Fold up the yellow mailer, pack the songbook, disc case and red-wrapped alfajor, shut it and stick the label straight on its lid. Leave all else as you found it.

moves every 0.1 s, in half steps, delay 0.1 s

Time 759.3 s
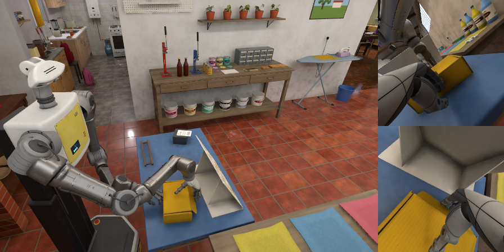C533 R495743447453588494587548511104t509490633i525613634m507615635r489613631e431688388 L454752439542591502409542496024t515470634i525429635m506430635r489429632e351722502

R490496500500500500500e502498492
Rm500494500e502496500
Ri500501499
R498500500m500494501
R506506502500500504500
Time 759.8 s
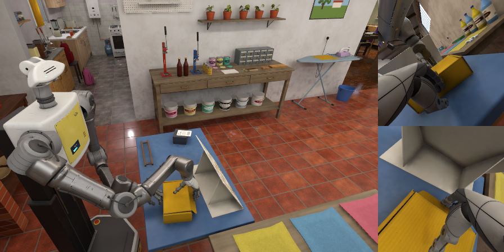C533 R495743447453588494588547511104t509490633i525613634m507614635r489613631e431687386 L454752439542591502409542496024t515470634i525429635m506430635r489429632e351722502

R516512502500500508500i500502499 L502498502500500502500
R522516505500500510500i500504498
R522516503498500510500 Lm500496500
R514510502i501506497
Ri500503499m500500501 L500500500
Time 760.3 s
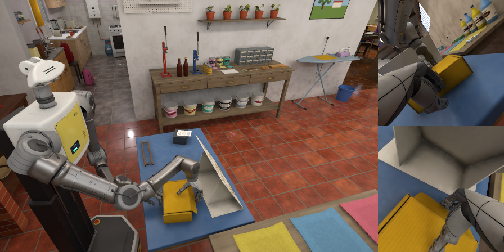C533 R500746448448585493584553511104t509490633i525612635m507611635r489613631e435683394 L454752439541591502409541496025t515470634i525429635m506429635r489429632e351722502

Ri500501500
Rm500499500 Lm500497501
Rm499500500
Ri500497501 Lm500498501
R496498500
